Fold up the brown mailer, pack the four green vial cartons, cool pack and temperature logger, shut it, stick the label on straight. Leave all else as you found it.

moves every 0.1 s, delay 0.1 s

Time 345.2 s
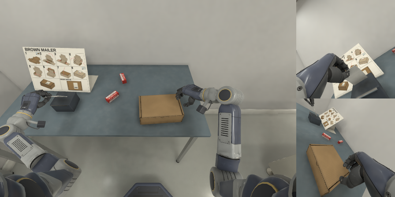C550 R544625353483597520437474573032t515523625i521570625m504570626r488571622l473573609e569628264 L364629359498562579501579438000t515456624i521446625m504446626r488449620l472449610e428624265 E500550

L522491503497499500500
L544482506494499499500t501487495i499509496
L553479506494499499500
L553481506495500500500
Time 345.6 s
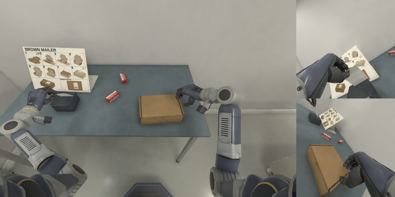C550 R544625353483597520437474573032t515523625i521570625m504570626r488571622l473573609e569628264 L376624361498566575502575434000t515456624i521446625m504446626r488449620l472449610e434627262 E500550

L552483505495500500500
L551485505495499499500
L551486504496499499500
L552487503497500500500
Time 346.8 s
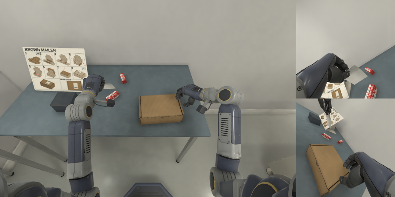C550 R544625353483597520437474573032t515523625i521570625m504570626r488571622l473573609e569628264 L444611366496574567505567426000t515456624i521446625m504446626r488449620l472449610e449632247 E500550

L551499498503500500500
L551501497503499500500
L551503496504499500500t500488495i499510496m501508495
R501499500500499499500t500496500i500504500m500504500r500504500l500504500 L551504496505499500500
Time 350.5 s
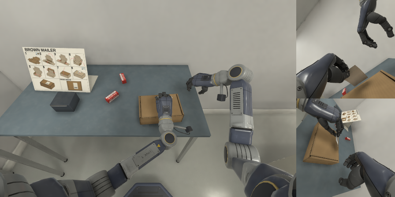C550 R564624370506595530409492542042t515518625i521575625m504575626r488576622l473578609e581615282 L522629360493550586498586450000t516457624i521446625m505447625r488449620l472449610e459629257 E500550

L499499499
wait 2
L499504500500501500500
L500508500
L500509499
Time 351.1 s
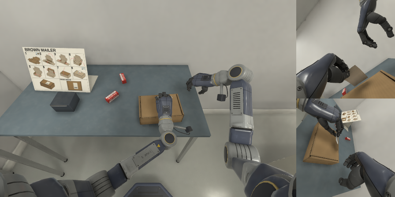C550 R564624371506595530409492542042t515518625i521575625m504575626r488576622l473578609e581615282 L522630360494550586498586450000t516457624i521446625m505447625r488449620l472449610e459629257 E500550

L499507498
L499509494
R496500499500500499500 L499512490
R482507501501497497500 L500513489
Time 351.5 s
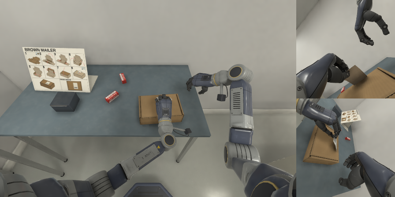C550 R564624370506595530409492542042t515518625i521575625m504575626r488576622l473578609e581615282 L522634358494550586498586450000t516457624i521446625m505447625r488449620l472449610e459630256 E500550

R466515504502494495500 L500513491
R459519506502493494500 L500513492
R458519505502492494500 L499513493
R459519504503492494500 L499513495
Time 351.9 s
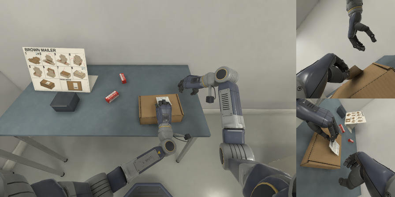C550 R550631373510594533406499534042t515518625i521575625m504575626r488576622l473578609e576617283 L523640355494550586498587450000t516457624i521446625m505447625r488449620l472449610e458630255 E500550

R460519504503493495500 L499511496
R465524502502496497500 L500506497
R473529500
R485524499
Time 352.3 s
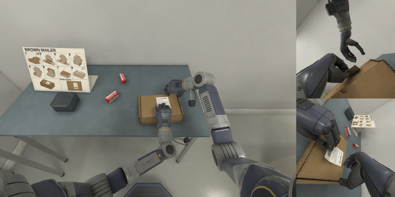C550 R536639374513592536403504526042t515518625i521575625m504575626r488576622l473578609e572618283 L523644354494550586498587450000t516457624i521446625m505447625r488449620l472449610e458630255 E500550

R495514499
R500506499
R501506499
Ri501502501
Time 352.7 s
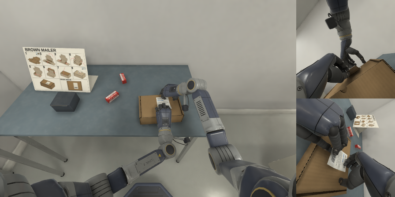C550 R532646375512592537403502526041t515518625i520573625m504575626r488576622l473578609e570620281 L523644354494550586498587450000t516457624i521446625m505447625r488449620l472449610e459630256 E500550

hold
Ri501504502
hold
Ri501505501
L501500499
Ri501506501
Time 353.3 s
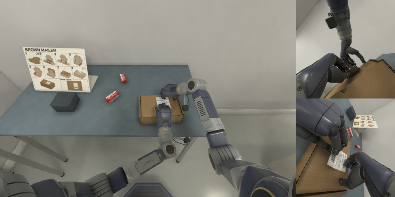C550 R532646375512592538403502526041t515518625i520573625m504575626r488576622l473578609e570620282 L523644354494550586498586450000t515457624i521446625m505447625r488449620l472449610e459630256 E500550

R501505499i502506501
hold
Ri502507501
L500498500t501493498i499505498m500505498
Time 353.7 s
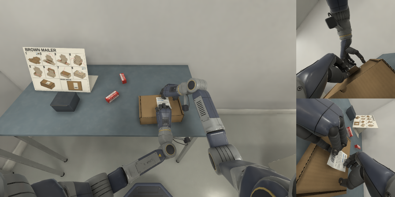C550 R532646375512592538403502526041t515518625i521573625m504575626r488576622l473578609e570620282 L523645354494550586498586450000t515457624i521446625m505447625r488449620l472449610e459630256 E500550

Ri501507501 L500497501t501500500i500499500m500501500
Ri501508501 L500496501t500501500i500498500m500498500r500498500l500498500
L500496502t500503500i500497500m500497500r500497500l500497500
L500497502t501500500i500499500m500499500r500499500l500499500
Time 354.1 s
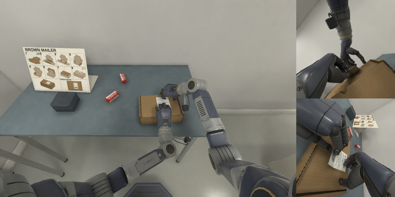C550 R532646375512592538403502526042t515518625i521574625m504575626r488576622l473578609e570620282 L523643355494550586498586450000t515459625i521445625m505446625r488448620l473448609e459630256 E500550

L500497502t501501500i500499500m500499500r500498500l500498500
Ri501508501 L500496499t501509500i500493500m500492500r500492501l500489500
L500496493t501516499i500489500m500488500r500488501l500488500
L500498487t501517498i500491500
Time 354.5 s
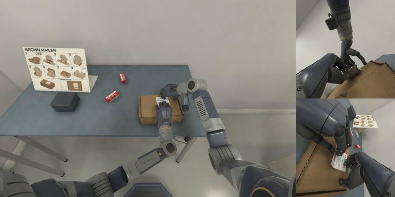C550 R532646375512592538403502526042t515518625i521574625m504575626r488576622l473578609e570620282 L523642355494550586498586450004t514462625i521442625m505443625r488445621l473443610e459630256 E500550

Ri502509501 L500499483t500507499r499493500l500493500
L501500481t500500501m499499500
L501500479t500497501
L500500483
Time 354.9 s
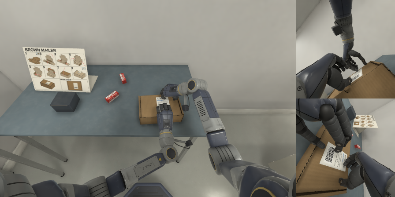C550 R532646375512592538403502526042t515518625i521575625m504575626r488576622l473578609e570620282 L524642347494550586498587450027t515475624i521433625m504433625r487433621l473431610e456631253 E500550

L499500492
Ri501509501
hold
hold
hold
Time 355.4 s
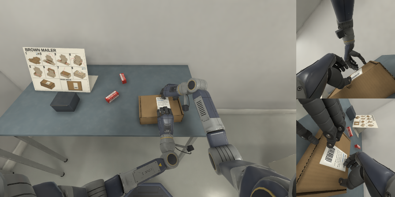C550 R532646375512592538403502526042t515518625i521575625m504575626r488576622l473578609e570620282 L524642344494550586498586450025t515473624i521433625m504433625r487433621l473431610e456631252 E500550

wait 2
L499500500
hold
Ri501510501
hold
L496499501499501500500
L479497509492502499500
L461495517485502498500
L453493520482502498500
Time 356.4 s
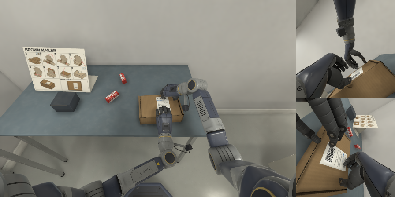C550 R532646375512592538403502526042t515518625i521575625m504575626r488576622l473578609e570620282 L520642346495554584497584445025t515473624i521433625m504433625r487433621l473431610e453631249 E500550

L452495520482503498500
L453498519482503498500
L457501518484503499500
R503504500 L473509511490503499500
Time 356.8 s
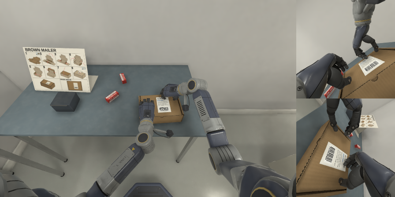C550 R532646375512592538403502526042t515518625i521575625m504575626r488576622l473578609e570620282 L500641353500575566498566425025t515473624i521433625m504433625r487433621l473431610e448632241 E500550

R505503501 L490517503
R496503501i502509500 L499515499
R483503499
R473503498i501508500 Lt500503501
